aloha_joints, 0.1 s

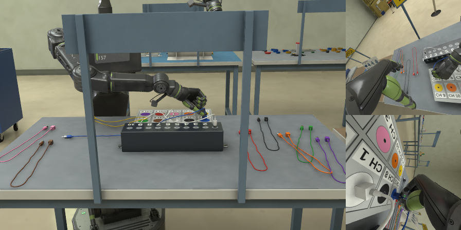R joints 67 -6 -86 66 -90 30 90, 474 281 80, 58 50 -65, -65 76 0, 0, tips 15 36 124, 16 56 126, 7 44 74, -10 40 66, -22 39 59. L joints 101 83 -65 115 87 -91 32, 406 384 345, 0 0 -100, -100 0 0, 96, tips 15 12 123, 21 -106 124, 4 -106 125, -13 -107 122, -28 -104 102. Torso joints 457. Base. Camera 1727 -369 530, -88 36 -31, 39 92 -2
[1.761, 1.450, -1.131, 2.015, 1.517, -1.584, 0.553, 1.00, 0.015, 0.012, 0.123, 0.021, -0.106, 0.124, 0.004, -0.106, 0.125, -0.013, -0.107, 0.122, -0.028, -0.104, 0.102, 1.174, -0.111, -1.507, 1.153, -1.576, 0.519, 1.576, 0.00, 0.015, 0.036, 0.124, 0.016, 0.056, 0.126, 0.007, 0.044, 0.074, -0.010, 0.040, 0.066, -0.022, 0.039, 0.059, 0.457, 0.000, 0.000, 0.000]

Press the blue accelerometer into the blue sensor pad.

[1.761, 1.449, -1.131, 2.013, 1.516, -1.583, 0.552, 1.00, 0.015, 0.012, 0.123, 0.021, -0.106, 0.124, 0.004, -0.106, 0.125, -0.013, -0.107, 0.122, -0.028, -0.104, 0.102, 1.163, -0.113, -1.506, 1.141, -1.570, 0.518, 1.557, 0.00, 0.015, 0.039, 0.124, 0.017, 0.050, 0.124, 0.007, 0.044, 0.074, -0.010, 0.040, 0.067, -0.021, 0.039, 0.060, 0.457, 0.000, 0.000, 0.000]
